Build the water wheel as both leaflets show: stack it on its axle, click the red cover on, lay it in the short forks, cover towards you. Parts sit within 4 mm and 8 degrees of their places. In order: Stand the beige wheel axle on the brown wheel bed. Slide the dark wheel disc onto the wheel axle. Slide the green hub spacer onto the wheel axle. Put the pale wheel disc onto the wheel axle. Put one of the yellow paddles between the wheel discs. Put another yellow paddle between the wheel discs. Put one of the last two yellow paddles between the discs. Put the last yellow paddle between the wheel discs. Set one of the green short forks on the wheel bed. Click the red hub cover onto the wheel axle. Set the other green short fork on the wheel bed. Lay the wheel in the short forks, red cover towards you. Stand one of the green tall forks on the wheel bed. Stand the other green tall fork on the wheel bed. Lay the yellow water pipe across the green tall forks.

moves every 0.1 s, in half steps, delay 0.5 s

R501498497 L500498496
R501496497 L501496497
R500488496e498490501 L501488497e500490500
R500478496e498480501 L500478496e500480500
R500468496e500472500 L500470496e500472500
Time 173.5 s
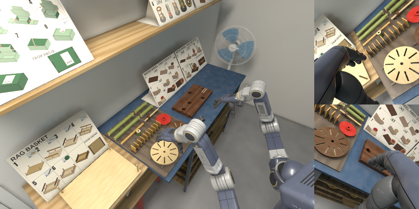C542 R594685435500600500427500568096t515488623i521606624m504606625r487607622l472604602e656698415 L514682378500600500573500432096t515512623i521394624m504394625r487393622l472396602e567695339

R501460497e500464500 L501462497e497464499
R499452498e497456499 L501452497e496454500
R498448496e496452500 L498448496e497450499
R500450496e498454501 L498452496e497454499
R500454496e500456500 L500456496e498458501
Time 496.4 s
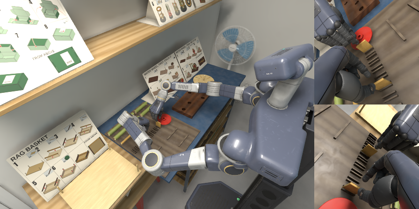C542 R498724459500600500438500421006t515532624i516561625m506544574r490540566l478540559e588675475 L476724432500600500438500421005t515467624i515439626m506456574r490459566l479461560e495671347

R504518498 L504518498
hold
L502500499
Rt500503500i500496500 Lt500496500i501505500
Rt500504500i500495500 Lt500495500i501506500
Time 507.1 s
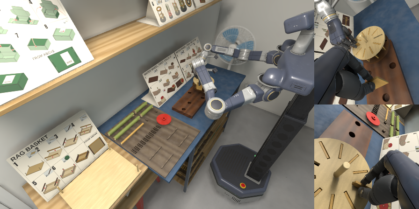C542 R583713570498600497433497426000t515535625i517552626m506544569r490541561l478540555e674674581 L573688510500600500460500408000t515464625i517449625m506456569r490459561l478460555e571660415

R502482499t500497500i499505501m500500502r500500502l500500502 L512500512500502500500
R503464501m500500502l501499502 L524500526500504500500
R504440500m500500502r500500502l501499502 L536500543500506500500
R521434508500502500500i500499500m500500502r500500502l500500502e510468515 L547502557500508500500e487490557
R550446521502504499500m500500502r500500502l500500502 L555502569501510502500e488488568
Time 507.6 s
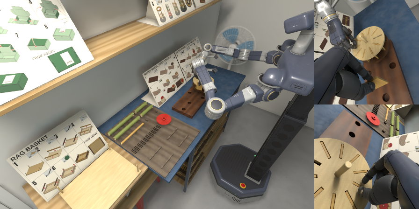C542 R583713570498600497433497426001t515535625i516558625m506544569r490541561l478540555e674674581 L573688510500600500460500408000t515464625i517449625m506456569r490459561l478460555e571660415

R575466531502506499500m500500502r500500502 L559502574501510502500e491490579
R586484537499508498500 L562502575500510500500e496490584
R589494538499508498500m500500502 L561502573500510500500e501490586
R589496538500508500500 L559502572500510500500e506494583
R591496537501508497500 L556504571503510501500e512498581
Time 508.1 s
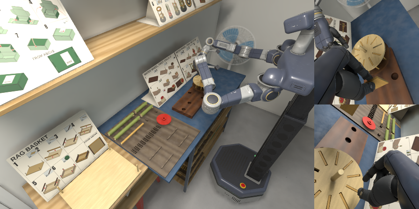C542 R586700571498600498432497426005t515533625i515562626m507544572r490541564l478539559e675669583 L582689521500600500455500411000t515464625i517449625m506456569r490459561l478460555e569659424

R590496535501508497500 L557510568503510501500e517496583
R588496536501508497500 L545528554500508500500
R588494536501508497500 L524550528
R583496534500508500500e565506491 L508554507
R574496529500508500500 L502538499
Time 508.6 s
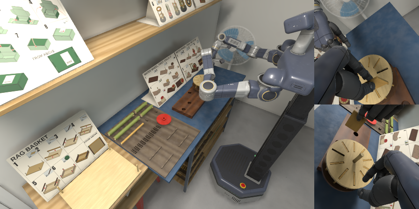C542 R609697582498600499427498432005t515532625i515561626m507544574r490541566l478539560e696672589 L598690543500600499446499416000t515464625i517449625m506456569r490459561l478460555e568656446

R559496521501506497500 L500520496
R539498512 L500508496
R520498506
R507498501
hold
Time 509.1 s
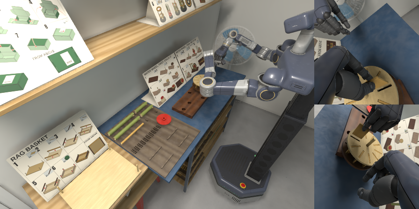C542 R633696593499600500421499438005t515532625i515561626m507544575r490541566l478539560e717675588 L606700553500600499443499418000t515464625i517449625m506456569r490459560l478460555e572660459

hold
hold
hold
hold
R498498496 L500498496
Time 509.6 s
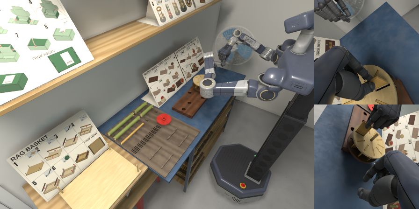C542 R641696596500600500420500440005t515532625i515561626m507544575r490541566l478539560e723676587 L606702553500600499443499418000t515464625i517449625m506456569r490459560l478460555e572661459

hold
hold
R500498496
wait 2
L496502497502502499500
L494506496
L496508495
L498508496
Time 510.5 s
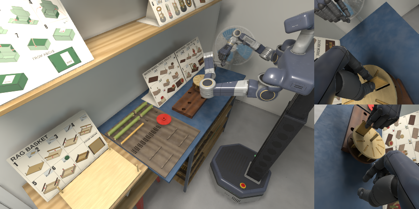C542 R640696596500600500420500440005t515532625i515561626m507544575r490541566l478539560e723676587 L606702553500600499443499418000t515464625i517449625m506456569r490459560l478460555e572661459

L500506496
L500504496
L501502497
hold
R501498497
hold
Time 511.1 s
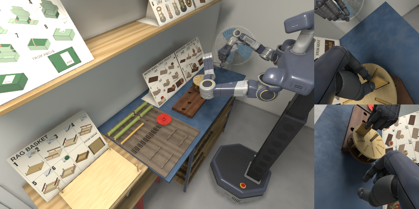C542 R640696596500600500420500440005t515532625i515561626m507544575r490541566l478539560e723676587 L605704553500600500442500419000t515464625i517449625m506456569r490459560l478460555e572663458

L501500497
L501508497
L500518496
L500526496
L501532497
L503528496e502510499
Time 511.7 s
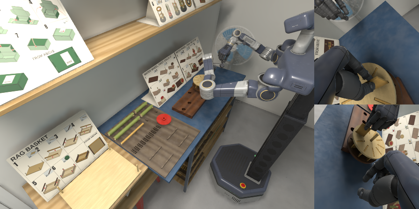C542 R640696596500600500420500440005t515532625i515561626m507544575r490541566l478539560e723676587 L605705553500600500442500419000t515464625i517449625m506456569r490459560l478460555e572663458

L503520496
L500510496
hold
hold
hold
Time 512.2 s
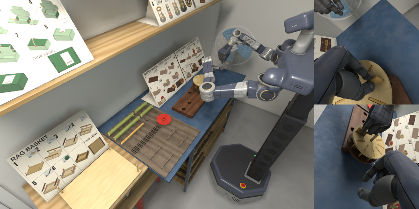C542 R640696596500600500420500440005t515532625i515561626m507544575r490541566l478539560e723676587 L605711553500600500442500419000t515464625i517449625m506456569r490459560l478460555e573667458

hold
L502498499
hold
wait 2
Lt501497499i499500500
Lt499500500i500499500
